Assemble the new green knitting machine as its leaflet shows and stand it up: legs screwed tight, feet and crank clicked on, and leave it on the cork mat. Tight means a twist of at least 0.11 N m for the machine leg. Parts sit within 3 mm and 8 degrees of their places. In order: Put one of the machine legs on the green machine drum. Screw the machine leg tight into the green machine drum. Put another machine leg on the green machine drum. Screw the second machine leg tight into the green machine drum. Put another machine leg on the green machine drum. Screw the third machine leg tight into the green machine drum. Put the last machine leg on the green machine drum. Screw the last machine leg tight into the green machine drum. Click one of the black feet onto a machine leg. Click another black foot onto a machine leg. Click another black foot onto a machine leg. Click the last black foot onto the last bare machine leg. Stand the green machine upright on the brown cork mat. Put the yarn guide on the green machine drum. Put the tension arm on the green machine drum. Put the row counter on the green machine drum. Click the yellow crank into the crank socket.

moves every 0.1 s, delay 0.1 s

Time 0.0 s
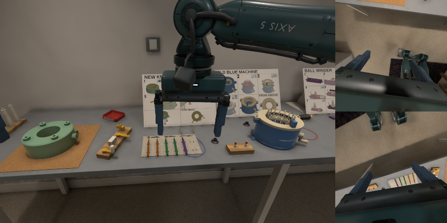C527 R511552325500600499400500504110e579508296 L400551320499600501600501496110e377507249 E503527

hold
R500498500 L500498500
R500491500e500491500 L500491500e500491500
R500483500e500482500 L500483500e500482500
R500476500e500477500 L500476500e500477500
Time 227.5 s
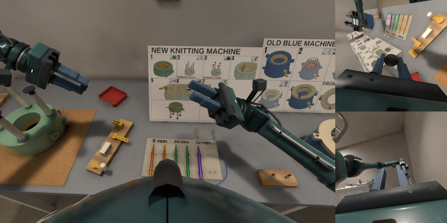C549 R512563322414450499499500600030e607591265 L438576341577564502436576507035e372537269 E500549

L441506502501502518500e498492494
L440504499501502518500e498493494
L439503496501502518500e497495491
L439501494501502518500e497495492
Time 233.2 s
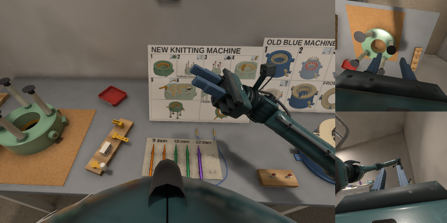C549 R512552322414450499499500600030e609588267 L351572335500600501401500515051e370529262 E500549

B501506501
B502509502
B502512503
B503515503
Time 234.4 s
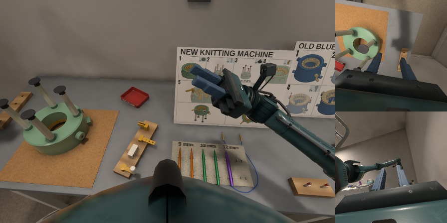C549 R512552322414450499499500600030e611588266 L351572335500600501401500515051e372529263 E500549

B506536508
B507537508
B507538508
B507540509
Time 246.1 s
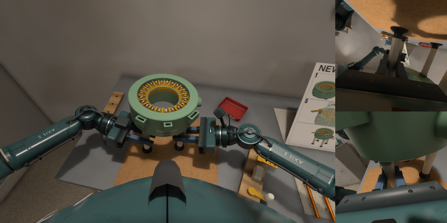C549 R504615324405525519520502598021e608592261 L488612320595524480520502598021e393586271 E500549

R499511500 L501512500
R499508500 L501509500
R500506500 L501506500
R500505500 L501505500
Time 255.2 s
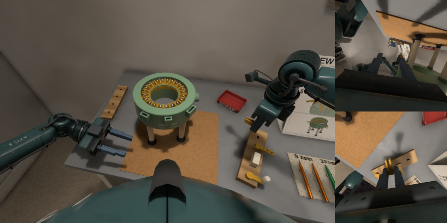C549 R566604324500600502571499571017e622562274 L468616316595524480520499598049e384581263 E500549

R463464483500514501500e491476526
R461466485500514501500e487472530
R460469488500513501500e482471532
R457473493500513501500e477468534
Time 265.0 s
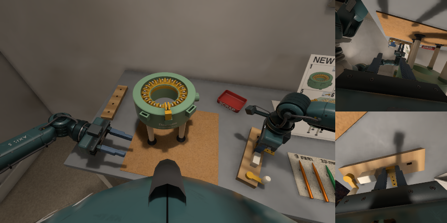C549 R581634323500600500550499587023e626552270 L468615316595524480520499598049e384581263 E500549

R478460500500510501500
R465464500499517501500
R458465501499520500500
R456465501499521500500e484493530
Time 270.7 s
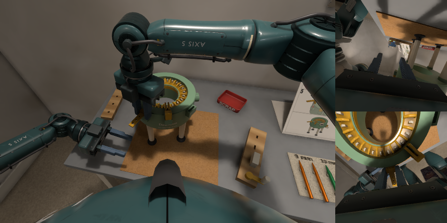C549 R482589324498600496585500448023e558534315 L468615316595524480520499598049e384581263 E500549

hold
hold
R501500501
R500500501500500500516
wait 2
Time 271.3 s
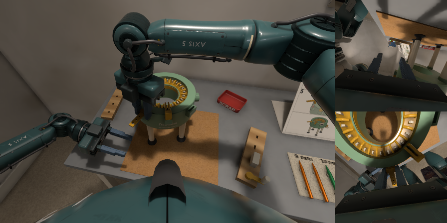C549 R483589325498600496585500448027e558535315 L468615316595524480520499598049e384581263 E500549

hold
R500497499
R502483498
R505468495500498501503
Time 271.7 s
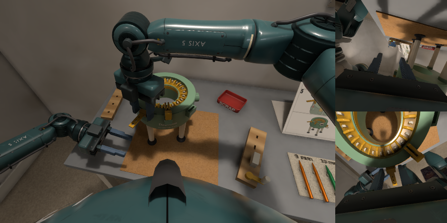C549 R483588324498600496585500448039e558534315 L468615316595524480520499598049e384581263 E500549

R515465483501490501500
R525471471501482500504
R532479469501478500500
R535485471501476500503
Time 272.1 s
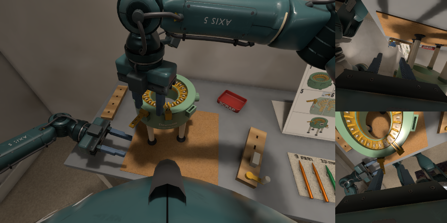C549 R490575316497600497593501464046e564528314 L468615316595524481520499598049e384581263 E500549

R538496478501476500500
R543506484500476500503
R547517492500477499500
R551526497500477499504
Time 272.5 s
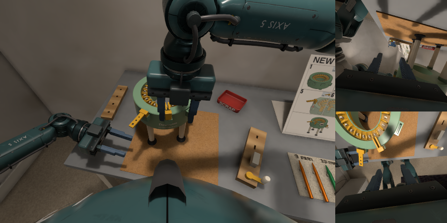C549 R507574308497600498600503497052e580528311 L468615316595524481520499598049e384581263 E500549

R550530500500477500500
R549530501501477500503
R548530502501477499500
R548530502501477499503
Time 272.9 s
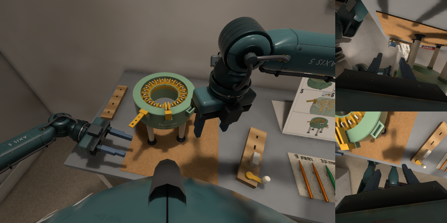C549 R528587308498600498595502531059e601537302 L468615316595524481520499598049e383581263 E500549

R549531502501477499500
R550531502501476500504
R549530502500476500500
R549530502501477499503
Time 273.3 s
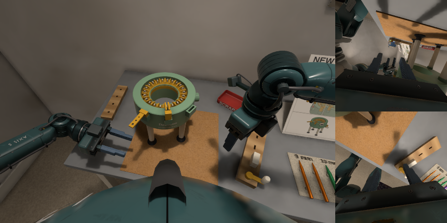C549 R549600309498600499579502561066e618543285 L468615316595524481520499598049e384581263 E500549

R549531502501477499500
R547530502501478499500
R536531502501483499500
R523531501500489500500e505501487
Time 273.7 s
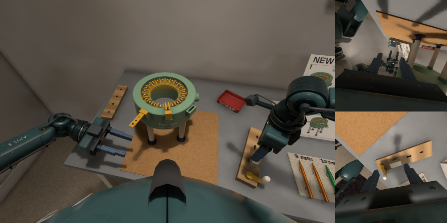C549 R569613310500600499556501583069e628545268 L468615316595524481520499598049e383581263 E500549

R511521500500494500500
hold
R500500500
hold
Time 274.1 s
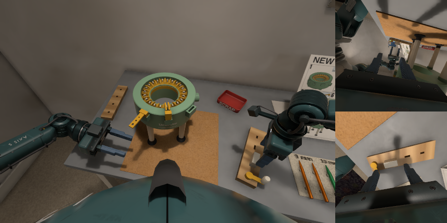C549 R573620310500600499549501587069e630546264 L468615316595524481520499598049e384581263 E500549

R500502501500500500489
R499514501
R497526501500499500500
R498528500
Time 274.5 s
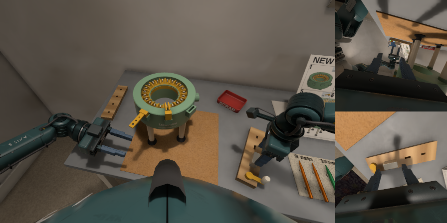C549 R573624310500600499549501587058e629547265 L468615316595524480520499598049e384581263 E500549

R499523500
R500513500
hold
hold
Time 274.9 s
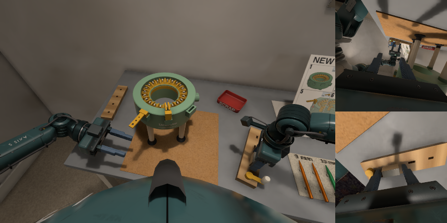C549 R573632310500600500548501587058e628550267 L468615316595524480520499598049e384581263 E500549

R500500500500500500475
hold
hold
hold
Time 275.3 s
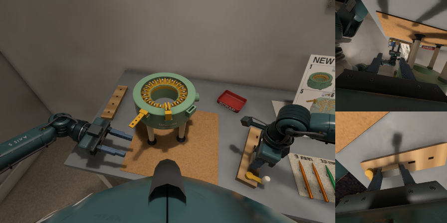C549 R573632310500600500548501587044e628550267 L468615316595524481520499598049e384581263 E500549

hold
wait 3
R498483500
R495466501
R487458505500502500500
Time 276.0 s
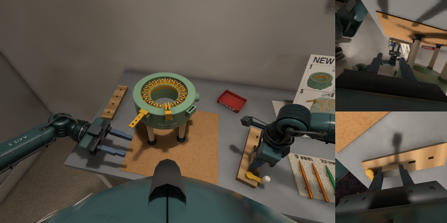C549 R572630310500600499548501587043e628549267 L468615316595524480520499598049e384581263 E500549

R478458508500503500500
R473458510500504500500e490490524
R472457510499504500500
R471456510500504500500
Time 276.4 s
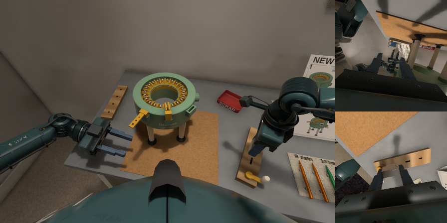C549 R564612313500600500552500585043e626545272 L468615316595524480520499598049e384581263 E500549

R471457510500504500500
R469459511500504500500
R467460512500504500500
R465465513500504500500
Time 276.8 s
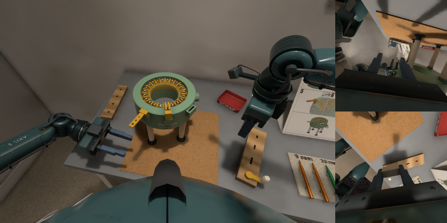C549 R552593318500600500557500582043e619540285 L468615316595524480520499598049e384581263 E500549

R463470513500504500500
R459474514500504500500e464485532
R457479515500504500500e463484529
R455483516500504500500
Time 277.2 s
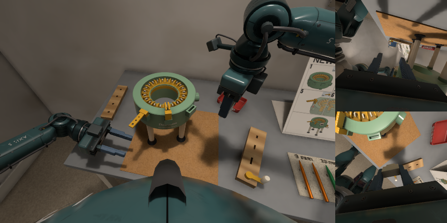C549 R536580323500600500562500579043e606534298 L468615316595524480520499598049e384581263 E500549

R458488516500503501500
R470501511500502501500
R485514506
R495514502
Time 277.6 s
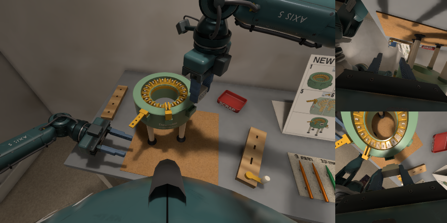C549 R519575329500600499565501576043e590531308 L468615316595524480520499598049e384581263 E500549

R499506501
hold
hold
R500503500
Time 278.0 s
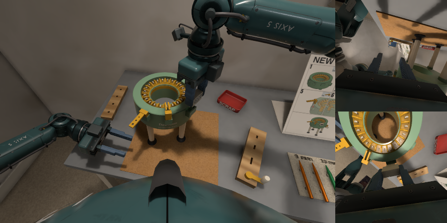C549 R518579330500600500566501575043e589533308 L468615316595524480520499598049e384581263 E500549

R500505500
R500506501
R500506501
R500507501501500500500
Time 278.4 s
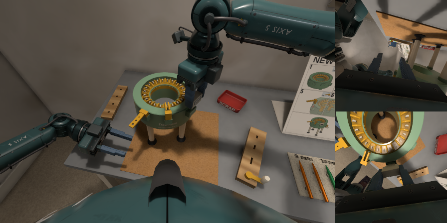C549 R518581330500600499566501576043e589533308 L468615316595524480520499598049e384581263 E500549

R500507500
R500507500
R500506500
hold
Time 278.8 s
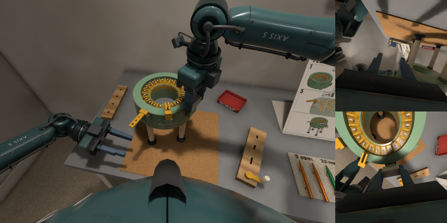C549 R518584330500600500566500576043e589535308 L468615316595524480520499598049e384581263 E500549

hold
hold
R500501500
R500503500
R500505500
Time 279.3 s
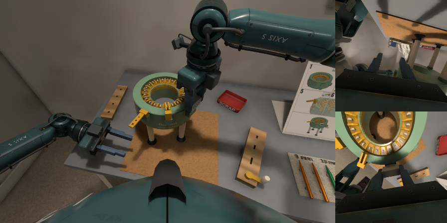C549 R518585330500600500566500576043e589535308 L468615316595524480520499598049e384581263 E500549

R500505500
R500505500
R500506500
R500506501
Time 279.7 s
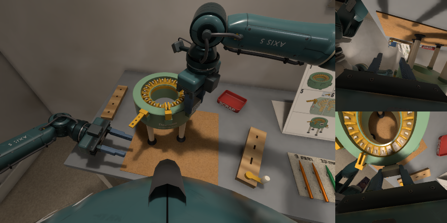C549 R518587330500600500566500576043e590536308 L468615316595524480520499598049e384581263 E500549

R500506501
R500500500
hold
hold
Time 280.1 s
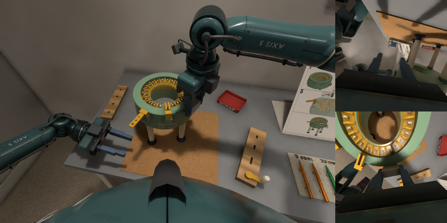C549 R518587330500600500565500576043e590537308 L468615316595524481520499598049e384581263 E500549

hold
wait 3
R500500501500500500516
hold
R500500500
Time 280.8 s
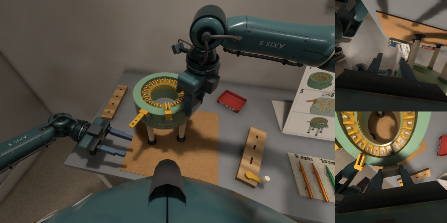C549 R518588330500600500566500576043e590537308 L468615316595524480520499598049e384581263 E500549

hold
R500498500
R502484499
R505472497
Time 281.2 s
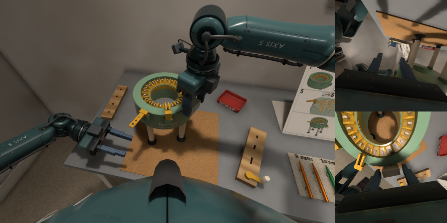C549 R518587330500600500566500576059e590537308 L468615316595524480520499598049e384581263 E500549

R514474490500498500500
R524487482500497499497
R531504478500496499500
R534518476499496500500
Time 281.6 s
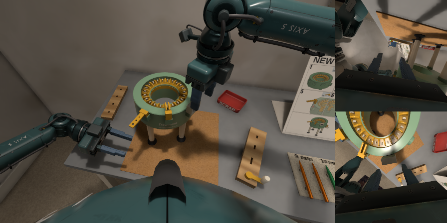C549 R524578326500600501564499577056e595533305 L468615316595524480520499598049e384581263 E500549

R537530474499495500500
R540538473500495500496
R538540473500496499500
R534536476499496499500
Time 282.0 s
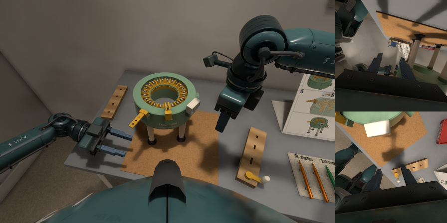C549 R539589315500600501558500581052e611539294 L468615316595524481520499598049e384581263 E500549

R532535477499495500500
R534537476500495500497
R533536477500496500500
R531535478500496500500
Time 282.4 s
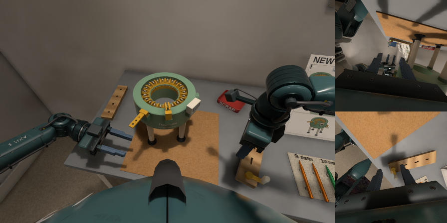C549 R554605305500600500553500585049e623545278 L468615316595524481520499598049e384581263 E500549

R524535483500497500500
R516533489500498499500
R507520496
R502507499
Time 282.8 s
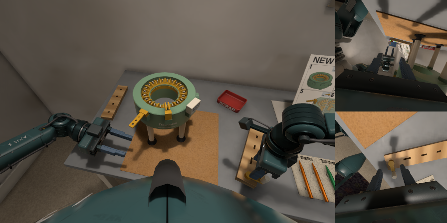C549 R564620298500600500549500587049e629548265 L468615316595524481520499598049e383581263 E500549

R500501500
hold
R499501500500500500487
R499510501e499500504
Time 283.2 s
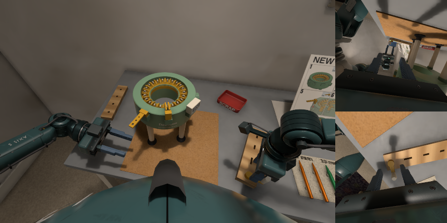C549 R565622297501600500549500587049e629548265 L468615316595524481520499598049e384581263 E500549

R499520501
R500522501
R500519500
R499516500500500501500
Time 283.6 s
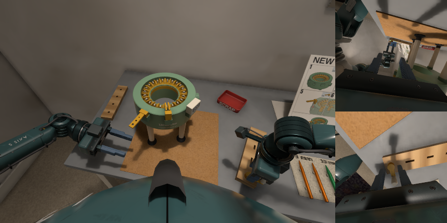C549 R564628298501600500549500587036e628550267 L468616316595524480520499598049e384581263 E500549

R500513500
R500508500
hold
hold
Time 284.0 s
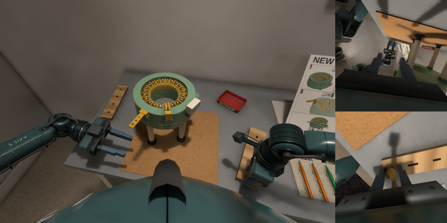C549 R564634298500600500549500587036e627552268 L468616316595524480520499598049e384581263 E500549

R500500500500500500475
hold
hold
hold
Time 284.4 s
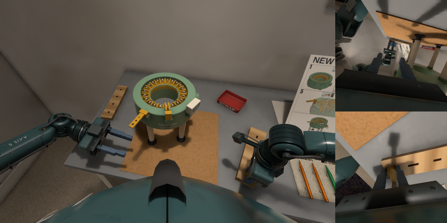C549 R564634298500600500549500587023e627552268 L468616316595524480520499598049e384581263 E500549

hold
hold
R499484503500501502500 L495487519500493495500
R496470508499504506500 L489475538499487491500
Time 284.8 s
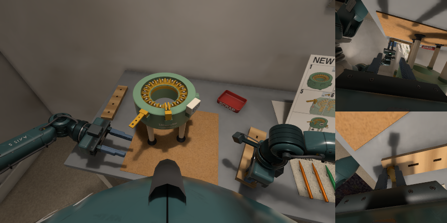C549 R564633298500600500549501587021e627552268 L468615317595523481519499598049e384581263 E500549

R490471521496510516500 L486470546499484489500
R484479533493515527500 L487470547499484488500
R481482541490518532500 L492472543499485489500
R480481542488518533500 L499477536499488491500
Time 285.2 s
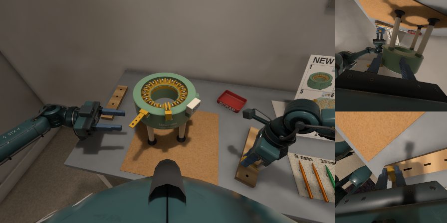C549 R559622308472596495559522578021e629548265 L462602336600507503497499600049e385582264 E500549

R480479542486517533500 L512486524500492494500
R481479542485516532500 L522494512
R482478541483515531500 L517498503
R482478541481513531500 L506500501
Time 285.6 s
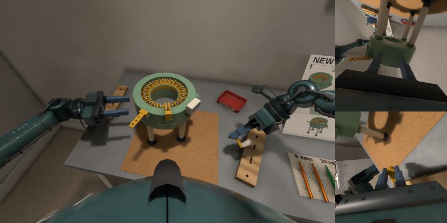C549 R551614326430571488556564553021e627551270 L467597345599500512488500599049e389585267 E500549

R483477541479510531500e476522531
R484476542478509531500
R485476542477507531500
R484478539478504529500
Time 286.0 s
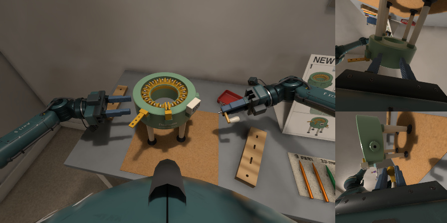C549 R544604343406529484525594521021e617561282 L468597345599500513487500599049e389585268 E500549

R479484527484502520500
R475491513491501511500 L500500500
R483496504496501504500
hold
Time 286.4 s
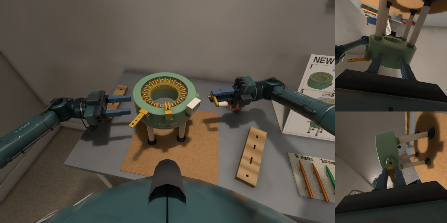C549 R535598353401500484500600501021e602570293 L468597345599500513487500599049e389585268 E500549

R500500500
R500501500500500500500
hold
R500500500
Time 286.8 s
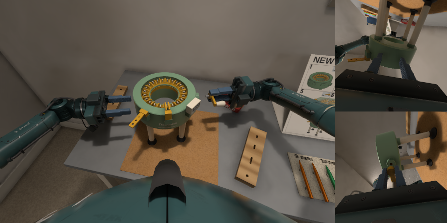C549 R535598353401500485500600500021e601570293 L468597345599500513487500599049e389585268 E500549

hold
R496500499 L502499500
R492500499 L503499501
R490500499499499499500 L504499502
R490500499 L504499503500499500500
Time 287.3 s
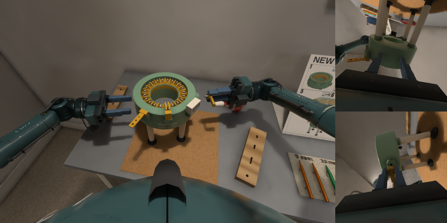C549 R533598353401500485500600500021e601570293 L468596345599500512488500599049e390585268 E500549

R491500499 L505498502
R493500499 L505498502
R494500499 L504499501
R495500500 L503500501
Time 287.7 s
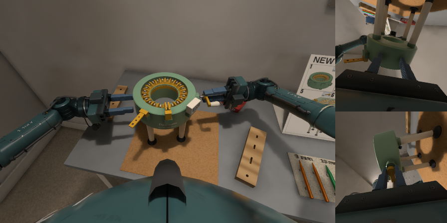C549 R529598352401501484501600499021e600570293 L470596346599500513487500599049e390585269 E500549

R495500500 L503500500500499500500
R495500499 L503499501
R495500499
R498500500
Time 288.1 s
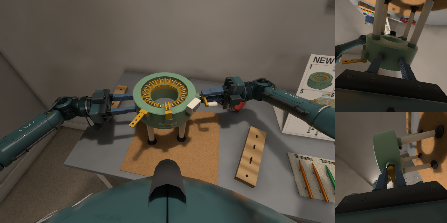C549 R527598352401501484501600499021e600571294 L472596346599500514486500599049e391586269 E500549

L500500500
hold
R500500500
R498500500 L502500500
R496500500 L503500500
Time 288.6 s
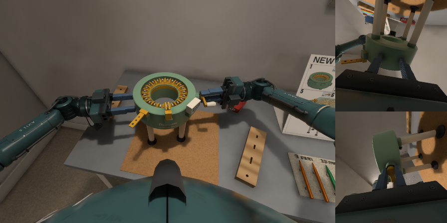C549 R527598352401501484501600499021e600571294 L472595346599500514486500599049e391586269 E500549

R494500499 L504500500
R494500499 L505500500
R492500499 L507500500
R490500499 L508500500
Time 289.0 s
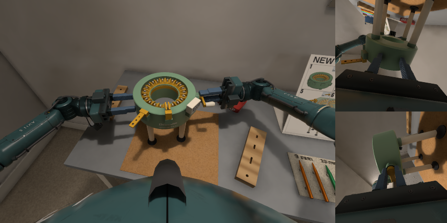C549 R526598352401501484501600499021e600571294 L472595346599500514486500599049e391586269 E500549

R489500498
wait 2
R493500499 L506500500
R495500499 L504500500
R497500500 L501500500
R499500500500500500525 L499500500500500500500
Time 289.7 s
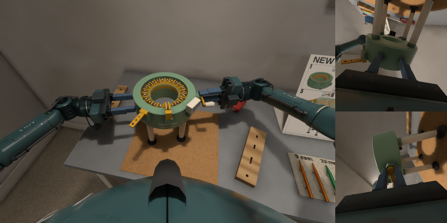C549 R525598352401501484501600499021e600571294 L472595346599500515485500599049e391586269 E500549

R500500500
hold
hold
hold
